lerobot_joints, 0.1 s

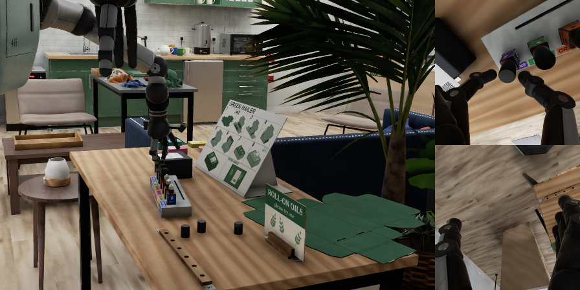R joints 164 55 -134 131 -84 42 63, 366 -302 499, 0 0 -100, 0 100 0, 126, tips 0 -75 145, 23 74 147, 0 74 147, -23 74 147. L joints 67 83 -97 87 -57 -7 162, 393 617 104, 5 11 -99, -36 -93 -12, 29, tips 0 24 145, 23 -102 129, 0 -22 146, -23 -97 134. Torso joints 854. Base. Camera 487 -1164 566, 5 97 -22, 100 -5 3
{"right_j1.pos": 164.2, "right_j2.pos": 55.0, "right_j3.pos": -134.0, "right_j4.pos": 131.4, "right_j5.pos": -83.9, "right_j6.pos": 41.6, "right_j7.pos": 62.8, "right_grip.pos": 100, "right_thumb_x.pos": 0.0, "right_thumb_y.pos": -75.3, "right_thumb_z.pos": 145.1, "right_index_x.pos": 23.0, "right_index_y.pos": 73.7, "right_index_z.pos": 146.7, "right_middle_x.pos": 0.0, "right_middle_y.pos": 73.7, "right_middle_z.pos": 146.7, "right_ring_x.pos": -23.0, "right_ring_y.pos": 73.7, "right_ring_z.pos": 146.7, "left_j1.pos": 66.6, "left_j2.pos": 83.4, "left_j3.pos": -97.0, "left_j4.pos": 86.8, "left_j5.pos": -57.1, "left_j6.pos": -7.4, "left_j7.pos": 161.8, "left_grip.pos": 23, "left_thumb_x.pos": 0.0, "left_thumb_y.pos": 24.1, "left_thumb_z.pos": 144.9, "left_index_x.pos": 23.0, "left_index_y.pos": -102.2, "left_index_z.pos": 129.5, "left_middle_x.pos": 0.0, "left_middle_y.pos": -22.4, "left_middle_z.pos": 146.3, "left_ring_x.pos": -23.0, "left_ring_y.pos": -97.5, "left_ring_z.pos": 133.6, "t1.pos": 853.7, "forward.pos": 0.0, "left.pos": 0.0, "turn_left.pos": 0.0}

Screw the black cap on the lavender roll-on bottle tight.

{"right_j1.pos": 164.2, "right_j2.pos": 55.0, "right_j3.pos": -134.0, "right_j4.pos": 131.3, "right_j5.pos": -83.8, "right_j6.pos": 41.6, "right_j7.pos": 62.8, "right_grip.pos": 100, "right_thumb_x.pos": 0.0, "right_thumb_y.pos": -75.3, "right_thumb_z.pos": 145.1, "right_index_x.pos": 23.0, "right_index_y.pos": 73.6, "right_index_z.pos": 146.8, "right_middle_x.pos": 0.0, "right_middle_y.pos": 73.6, "right_middle_z.pos": 146.8, "right_ring_x.pos": -23.0, "right_ring_y.pos": 73.6, "right_ring_z.pos": 146.8, "left_j1.pos": 66.5, "left_j2.pos": 83.4, "left_j3.pos": -97.0, "left_j4.pos": 86.7, "left_j5.pos": -57.1, "left_j6.pos": -7.3, "left_j7.pos": 161.7, "left_grip.pos": 21, "left_thumb_x.pos": 0.0, "left_thumb_y.pos": 22.1, "left_thumb_z.pos": 144.9, "left_index_x.pos": 23.0, "left_index_y.pos": -102.5, "left_index_z.pos": 129.9, "left_middle_x.pos": 0.0, "left_middle_y.pos": -21.4, "left_middle_z.pos": 146.2, "left_ring_x.pos": -23.0, "left_ring_y.pos": -102.5, "left_ring_z.pos": 128.7, "t1.pos": 853.7, "forward.pos": 0.1, "left.pos": 0.1, "turn_left.pos": 0.0}
